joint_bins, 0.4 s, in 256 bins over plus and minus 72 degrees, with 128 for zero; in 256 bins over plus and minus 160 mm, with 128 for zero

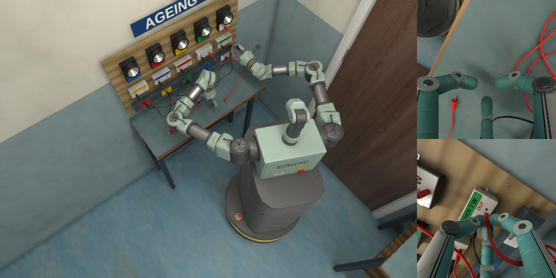R joints 93 13 -106 85 4 -55 -54, 735 80 1019, 90 44 0, 0 0 -100, 6, tips 0 -10 147, 11 7 147, -6 6 146. L joints 75 50 -67 104 -143 129 97, 490 284 850, 0 0 -100, -3 100 0, 30, tips 0 23 133, 20 -11 133, -20 -11 133. Torso joints 261. Base. Camera -474 415 2298, 45 -5 -89, -18 -98 -3

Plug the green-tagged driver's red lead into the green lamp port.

133 124 125 122 141 132 122 5 128 128 128 128 128 128 128 128 128 128 115 124 122 125 127 146 53 128 128 128 128 128 128 128 128 128 128 128 128 128
